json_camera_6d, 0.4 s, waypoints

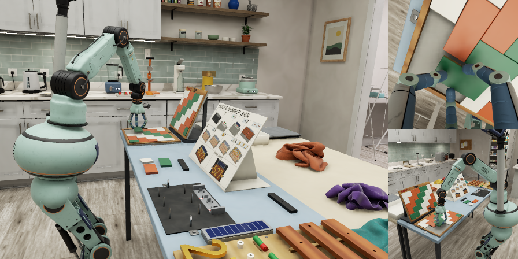R -358 -22 1828, -7 94 35, 30 35 -89, 37, tips 0 -20 142, 29 10 146, -28 10 146. Base. Camera 1232, 3 -98 -21
{"arm": {"position": [-0.358, -0.022, 1.828], "rotation": [0.951, -0.042, 0.307, 0.302, 0.351, -0.887], "gripper": 0.037, "thumb": [0.000, -0.020, 0.142], "index": [0.029, 0.010, 0.146], "middle": [-0.028, 0.010, 0.146]}, "base": [0.000, 0.000, 0.000]}

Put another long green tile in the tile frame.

{"arm": {"position": [-0.360, -0.022, 1.838], "rotation": [0.951, -0.045, 0.306, 0.301, 0.358, -0.884], "gripper": 0.022, "thumb": [0.000, -0.019, 0.142], "index": [0.013, 0.008, 0.141], "middle": [-0.012, 0.008, 0.141]}, "base": [0.000, 0.000, 0.000]}
